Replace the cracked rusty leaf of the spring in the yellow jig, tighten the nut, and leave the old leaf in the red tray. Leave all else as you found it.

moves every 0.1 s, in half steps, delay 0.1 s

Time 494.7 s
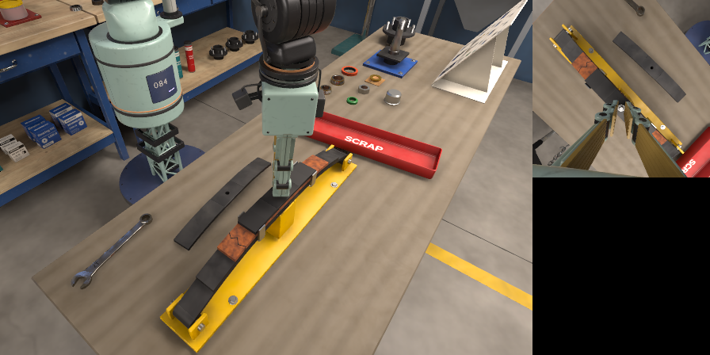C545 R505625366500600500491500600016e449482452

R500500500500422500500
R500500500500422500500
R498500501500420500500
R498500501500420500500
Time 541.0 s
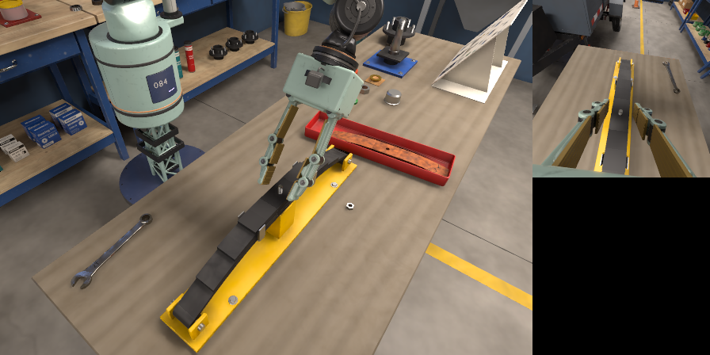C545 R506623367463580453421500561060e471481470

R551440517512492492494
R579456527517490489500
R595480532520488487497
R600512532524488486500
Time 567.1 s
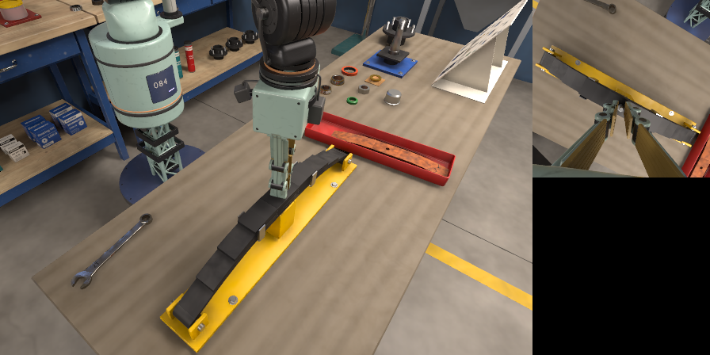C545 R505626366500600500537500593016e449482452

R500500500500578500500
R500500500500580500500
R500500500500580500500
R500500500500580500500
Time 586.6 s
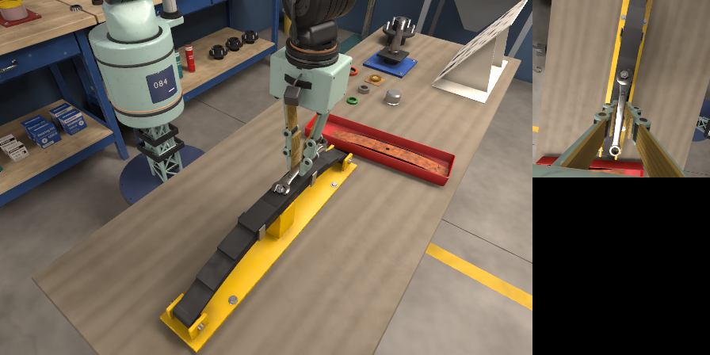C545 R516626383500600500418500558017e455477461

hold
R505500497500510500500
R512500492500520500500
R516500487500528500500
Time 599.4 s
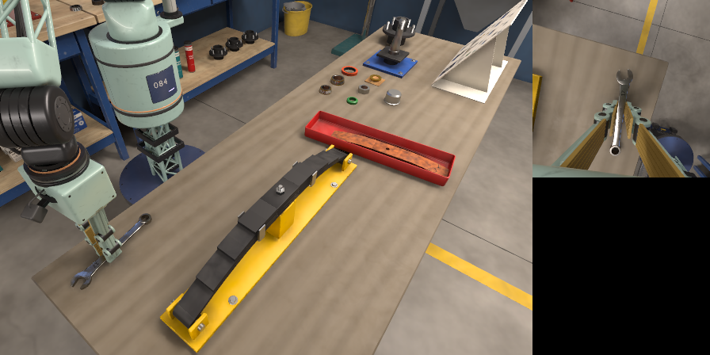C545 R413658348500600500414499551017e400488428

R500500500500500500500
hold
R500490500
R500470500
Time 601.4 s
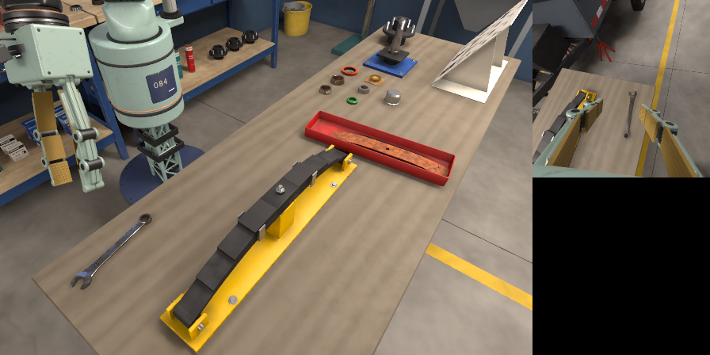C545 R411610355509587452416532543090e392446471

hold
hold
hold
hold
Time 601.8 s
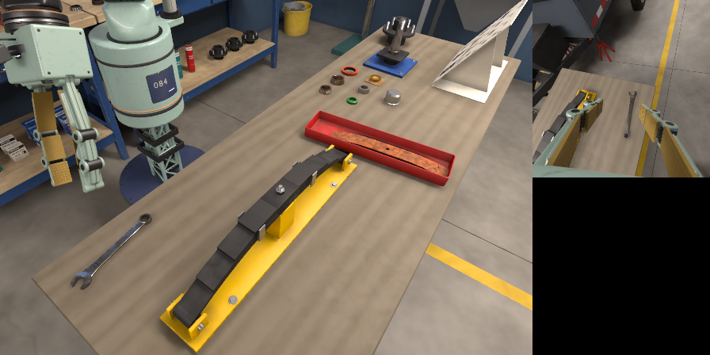C545 R411610355509587452416532543090e392446471

hold
hold
hold
hold
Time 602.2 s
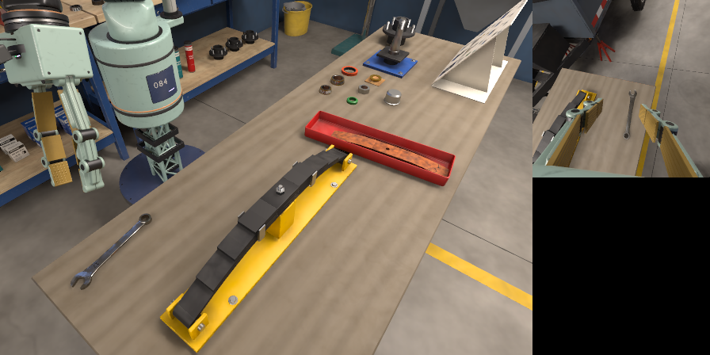C545 R411610355509587452416532543090e392446471

done
